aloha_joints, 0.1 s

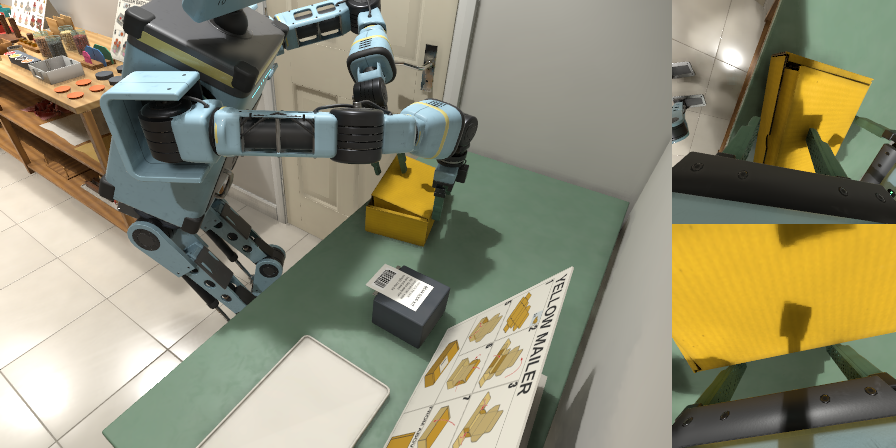R joints 119 2 -111 55 -76 74 68, 607 -28 69, 0 -1 -100, 30 95 -1, 110. L joints 132 23 -116 116 -106 61 -10, 472 60 104, 31 -10 -95, 90 -28 32, 64. Torso joints 404. Base. Camera 437 -924 715, -9 77 -64, 99 11 0
[2.298, 0.410, -2.030, 2.021, -1.852, 1.071, -0.178, 0.58, 2.069, 0.040, -1.939, 0.958, -1.328, 1.298, 1.181, 1.00, 0.404, 0.000, 0.000, 0.000]

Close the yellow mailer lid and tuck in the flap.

[2.309, 0.404, -2.007, 1.986, -1.733, 1.099, -0.265, 0.57, 2.123, 0.139, -1.924, 1.067, -1.329, 1.324, 1.072, 0.73, 0.403, 0.000, 0.000, 0.000]
